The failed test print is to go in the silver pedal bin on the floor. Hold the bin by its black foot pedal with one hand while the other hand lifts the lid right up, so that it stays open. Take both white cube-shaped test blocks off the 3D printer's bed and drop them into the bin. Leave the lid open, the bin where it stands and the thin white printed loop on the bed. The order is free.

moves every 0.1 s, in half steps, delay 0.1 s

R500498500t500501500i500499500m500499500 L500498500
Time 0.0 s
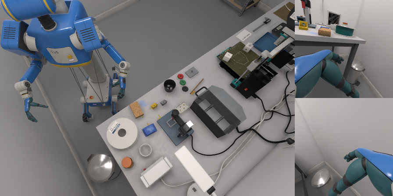C566 R302768339569564466453503412096t515488623i521606624m504606625e272762457 L428788390432561458447499585096t515512623i521394624m504394625e396748492

R504496499t500512501i500488501m500488500 L505490497502504500500e523498507
R508494497496498501500t500512501i500486501 L511478492504508499500e561496515
R517490496493496503500t500514501i500487500m500488500 L521460481510518497500e612492520
R523488495491494505500t500512500i500488500m500488500 L528446472515526496500e650492507
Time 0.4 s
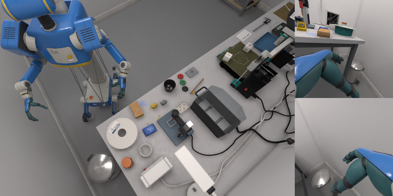C566 R303768338569564466454502411080t515499624i521593625m504595625e272762456 L429786389431562462450497586096t515512623i521394624m504394625e401748494

R527484494491492505500t500512500i500488500m500488500 L528434462517532496500e662496481
R530484490489490505500t500512500i500488500m500488500 L523432455519534495500e654502453
R532482486487490506500t500510500i500495500m500490500 L512432447520536491500
R535480485485488506500t500503500i500496500m500495500 L502438444520536489500
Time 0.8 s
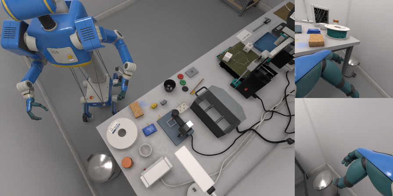C566 R308765337569564465459495409050t515514625i521578625m504581625e273763455 L434774382428567485469488594096t515512623i521394624m504394625e430747491

R535478485485488506500t500502500m500496500 L484448441518536486500
R535476485485488506500t500501500i500497500m500499500 L468460439518534484500
R533476484485490506500t500509499i500493499m500496499 L449476436515532480500
R533476482485490506500t500503500i500497500m500498500 L431490433514532476500
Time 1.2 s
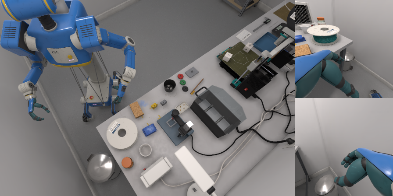C566 R315762334569563464467484407043t515517625i521575625m504576625e273763451 L430766372434574510490478597096t515512623i521394624m504394625e454747473

R533476482483490504500t500499500i500502500m500501500 L413506433512530473500
R533476482483490504500m500501500 L400520435508528471500e522514362
R531478484483490504500m500501500 L393532440504524470500e497522368
R531478484483490506500 L391540444500522470500e477526378
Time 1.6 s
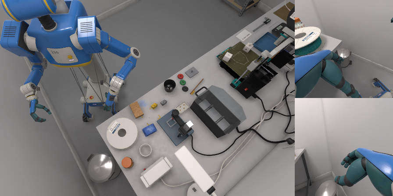C566 R322757330569562462473473407041t515519624i521575625m504575625e273764446 L415769359452583528504471596096t515512623i521394624m504394625e464747448

R528478486483490506500 L392548450498520471500
R528476486483492504500 L393552454494520471500
R528478488483492504500 L395558459492522471500
R528480488481492503500 L397560461490522470500e429530421
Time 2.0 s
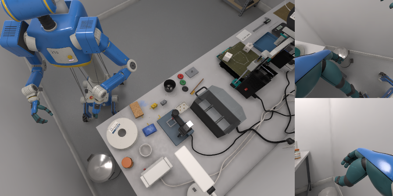C566 R328753327569560460480462410042t515518624i521575625m504575625e272765442 L395779350473591532512471595096t515512623i521394624m504394625e458752425

R528482488481492505500 L400564463488522470500e421528432
R526484488481492505500 L402564466484522471500
R526484490481494505500 L410564469480524471500
R525486492481494503500 L417564472478524471500
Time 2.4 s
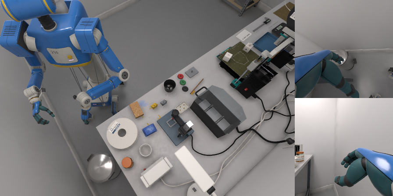C566 R333750324569557456486451414042t515518624i521575625m504575625e272765438 L377792342497596526520475595096t515512623i521394624m504394625e444757411

R527486494483494504500 L427560475478524473500
R527488496483494506500 L434558478477524475500
R527490496481494505500 L442556482475524474500
R525492495481494505500 L448552484473524474500
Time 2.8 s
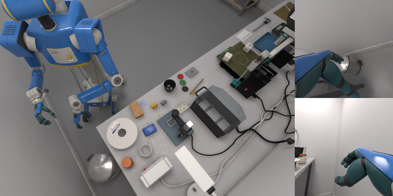C566 R338749322569554452491441420042t515518624i521575625m504575625e272765435 L364804336518598511532484593096t515512623i521394624m504394625e433758402

R525492497481496503500 L455548488473524476500
R522494499483496504500 L461544488473524478500
R520494501485496504500 L469542491475522480500
R516494500487496504500 L475536492476520482500
